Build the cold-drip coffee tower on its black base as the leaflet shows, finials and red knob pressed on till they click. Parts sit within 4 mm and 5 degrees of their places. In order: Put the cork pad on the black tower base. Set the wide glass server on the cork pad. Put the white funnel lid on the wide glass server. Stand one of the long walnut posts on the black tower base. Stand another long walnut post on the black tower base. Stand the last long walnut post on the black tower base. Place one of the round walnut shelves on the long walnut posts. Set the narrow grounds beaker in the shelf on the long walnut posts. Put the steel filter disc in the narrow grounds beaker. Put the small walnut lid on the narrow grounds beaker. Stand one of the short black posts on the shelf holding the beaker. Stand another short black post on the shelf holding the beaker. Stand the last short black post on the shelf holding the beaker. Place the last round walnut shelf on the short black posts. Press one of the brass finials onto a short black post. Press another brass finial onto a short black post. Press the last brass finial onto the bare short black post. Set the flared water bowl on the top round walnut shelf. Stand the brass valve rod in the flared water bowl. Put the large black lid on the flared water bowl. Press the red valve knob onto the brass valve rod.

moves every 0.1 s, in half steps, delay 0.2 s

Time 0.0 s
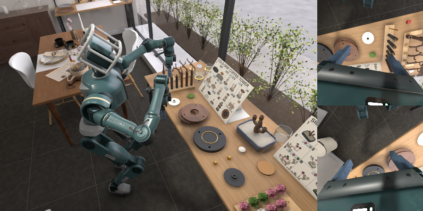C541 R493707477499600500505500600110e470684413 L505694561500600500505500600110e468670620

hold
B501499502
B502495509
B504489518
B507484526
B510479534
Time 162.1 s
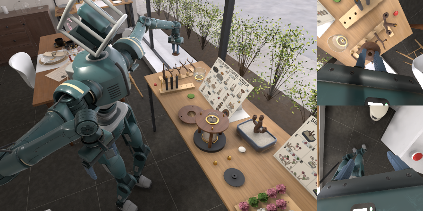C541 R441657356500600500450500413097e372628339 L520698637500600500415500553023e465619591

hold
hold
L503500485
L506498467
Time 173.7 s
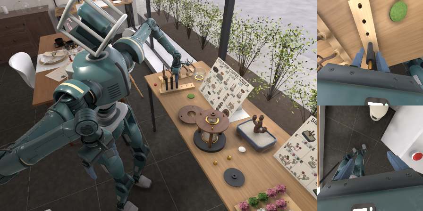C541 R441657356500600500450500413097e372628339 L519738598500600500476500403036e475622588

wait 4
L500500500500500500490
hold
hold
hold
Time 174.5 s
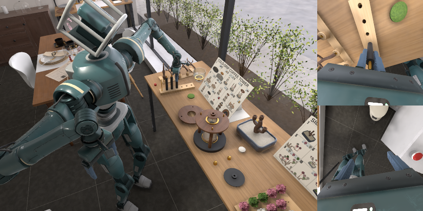C541 R441657356500600500450500413097e372628339 L519738598500600500477500403019e475622588

hold
L500492500
L500482500
L498462501
L500444500
L502432492
L508430482e469466502
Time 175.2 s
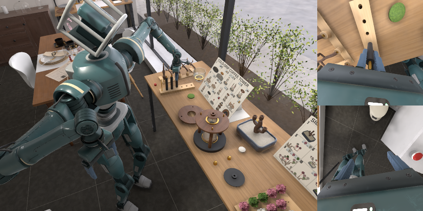C541 R441657356500600500450500413097e372628339 L519734599500600500477500403019e473619589

L518442460e478480501
L530458435500502500500
L537470416
L541476407
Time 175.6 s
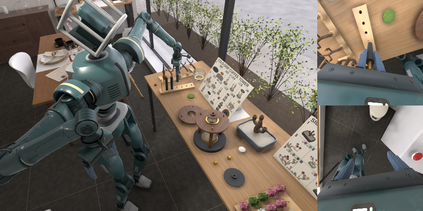C541 R441657356500600500450500413097e372628339 L521720594500600499477500403019e466612589

L544478404
L544480404500498500500
L544480404
L545480401
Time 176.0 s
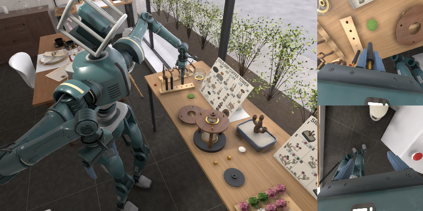C541 R441657356500600500450500413097e372628339 L530714574500600500476500403019e470614588

L546478403
L544478404
L544480404
L544480404
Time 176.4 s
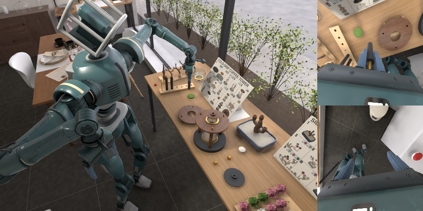C541 R441657356500600500450500413097e372628339 L540709553500600500477500403019e479624587

L544480404
L544480404501500497500e564554450
L544480404
L546478403
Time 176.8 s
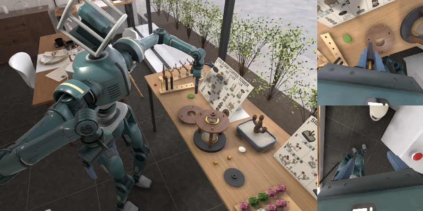C541 R441657356500600500450500413097e372628339 L550704532499600500476499403019e492638580

L544480404
L544478404
L544478404
L545480401498498501500
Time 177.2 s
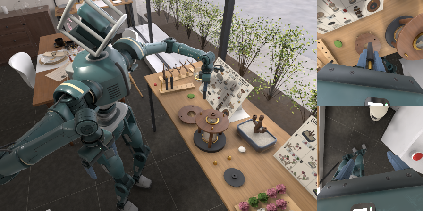C541 R441657356500600500450500413097e372628339 L559699511500600500476500403019e506648565

L543480402
L544480404
L542480409
L538480414
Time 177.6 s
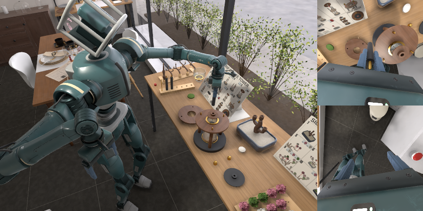C541 R441657356500600500450500413097e372628339 L569695489499600500477500403019e519651544

L530486435
L518492460
L509496483
L504498495
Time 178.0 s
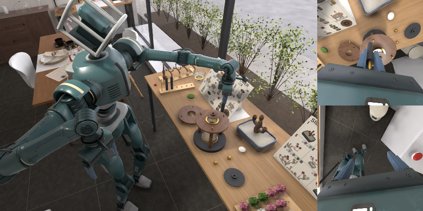C541 R441657355500600500450500413097e372628339 L577690471499600500477500403019e525647524

hold
hold
hold
L498502501
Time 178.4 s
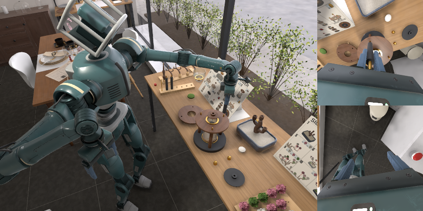C541 R441657356500600500450500413097e372628339 L579690469500600500477500403019e525646522

L501506502
L503510501
L503510501
L500510500
L500510500
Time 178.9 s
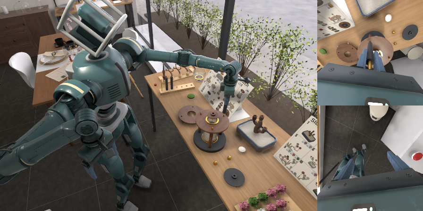C541 R441657356500600500450500413097e372628339 L579691469500600500477500403019e525647522

L500510500
L500510500
L500512500
L500512500
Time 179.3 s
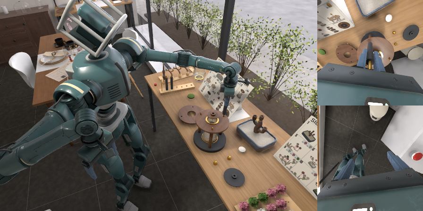C541 R441657356500600500450500413097e372628339 L579693469500600500477500403019e525648522

L500510500
L500510500
L500510500
L500510500
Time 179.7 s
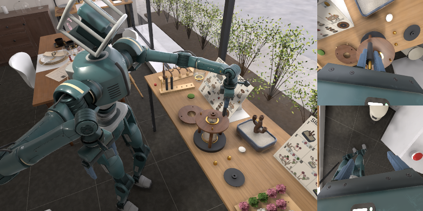C541 R441657356500600500450500413097e372628339 L579696469500600500477500403019e525649522

L500510500
L500510500
L500508500
hold
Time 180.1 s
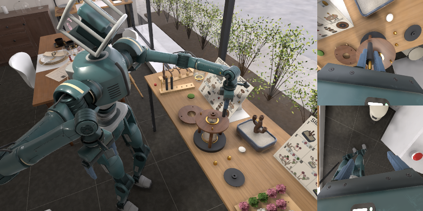C541 R441657356500600500450500413097e372628339 L579698469500600500477500403019e524650522

L500500500
hold
hold
hold
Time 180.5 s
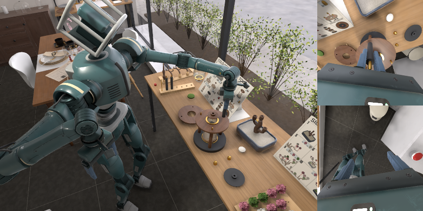C541 R441657356500600500450500413097e372628339 L579698469500600500477500403019e524650522

hold
hold
L501500502500500500515
hold
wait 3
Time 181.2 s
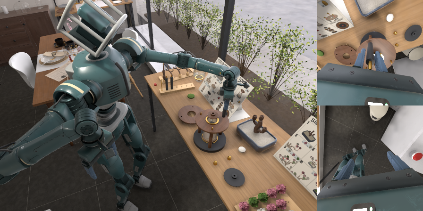C541 R441657356500600500450500413097e372628339 L579698469500600500477500403032e524650522

hold
L500492500
L500478500
L500460500
L499446498
L499436498
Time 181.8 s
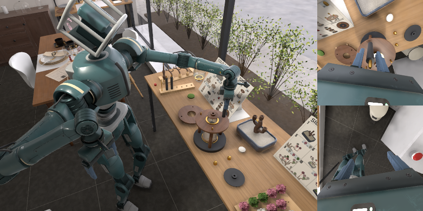C541 R441657356500600500450500413097e372628339 L579696469500600500477500403034e525649522

L499430503
L494436513
L485448527
L472476553e490490568
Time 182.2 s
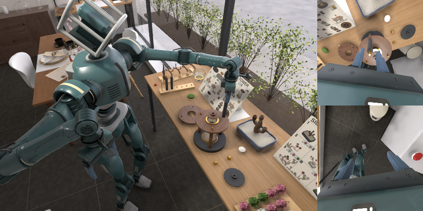C541 R441657356500600500450500413097e372628339 L579683469500600500477500403034e526643522

L460502576e480492599
L452520590e469494612
L449528592
L447530593
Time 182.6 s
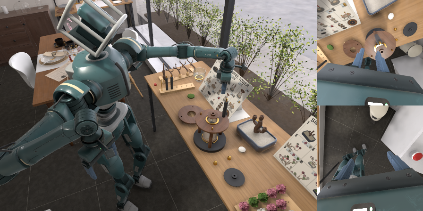C541 R441657356500600500450500413097e372628339 L573677480501600500477500403034e524640535

L448528594
L448528594
L450528593500502500500
L450528593
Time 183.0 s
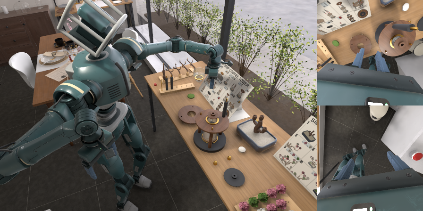C541 R441657356500600500450500413097e372628339 L562683500500600500477500403034e514641558

L450528593
L448528594501500502500
L449526592
L449526592
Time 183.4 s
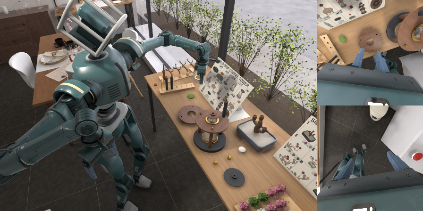C541 R441657356500600500450500413097e372628339 L551689521501600499476500403034e498637576

L450526593
L450526593
L449528592
L450528593
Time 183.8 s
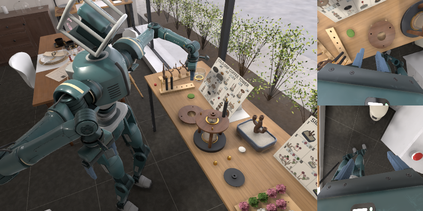C541 R441657356500600500450500413097e372628339 L540695541500600500476500403034e480627587

L450526593
L451526592
L450526593
L450528593
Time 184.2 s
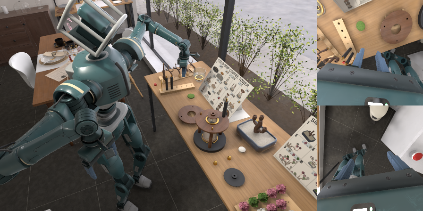C541 R441657356500600500450500413097e372628339 L528701561500600500476500403034e465615590

L450528593e461484500
L452526590e468492500
L456522580e475498500
L467516560
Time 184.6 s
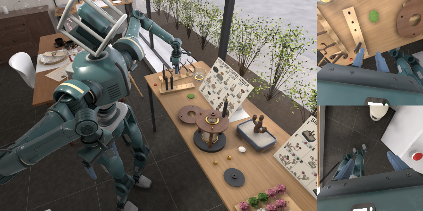C541 R441657356500600500450500413097e372628339 L517707582500600500477500403034e455609590

L478512538
L490506519
L499502505501500502500
hold
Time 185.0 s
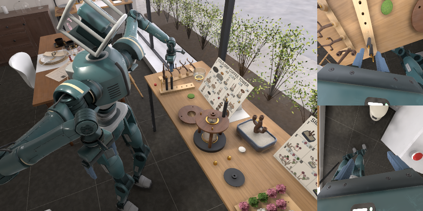C541 R441657356500600500450500413097e372628339 L510711595501600500476500403034e450609590

hold
hold
L497508499
L498518501
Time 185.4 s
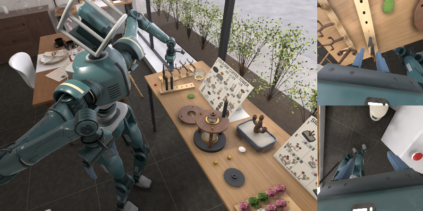C541 R441657356500600500450500413097e372628339 L509712596500600500476500403034e451609590

L500532500
L500546500
L498554501
L498558501
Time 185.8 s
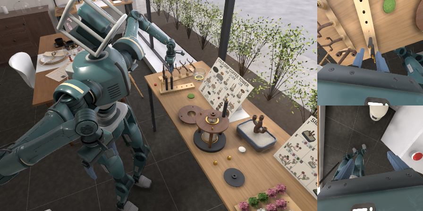C541 R441657356500600500450500413097e372628339 L509715596500600500476500403034e453610590

L500560500
L500558500
L500550500
L500542500
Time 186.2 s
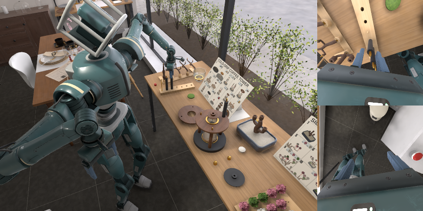C541 R441657356500600500450500413097e372628339 L509728596500600500476500403034e460615591

L500528500
L500514500
hold
L500502500
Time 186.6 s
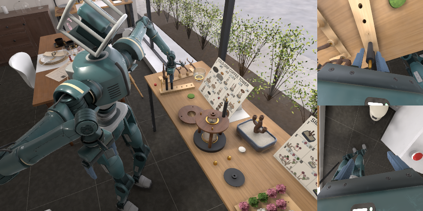C541 R441657356500600500450500413097e372628339 L509737596500600500476500403034e466620590

hold
hold
L500500500500500500478
hold
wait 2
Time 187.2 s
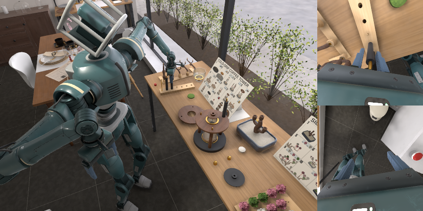C541 R441657356500600500450500413097e372628339 L509738596500600501476500403033e466620590

hold
hold
hold
L500500500500500500490
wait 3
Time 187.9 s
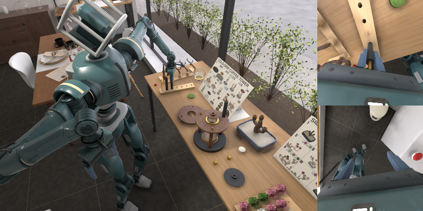C541 R441657356500600500450500413097e372628339 L509738596500600500476500403019e466620590

hold
L500492500
L501482502
L500464500e468486504
L500446500e461478504
L501434495e459468500
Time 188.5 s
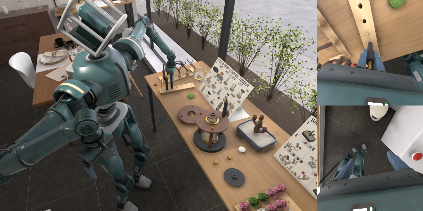C541 R441657356500600500450500413097e372628339 L509735596500600500476500403019e465619590

L503430485e462468499
L512440461
L520454438
L527468418
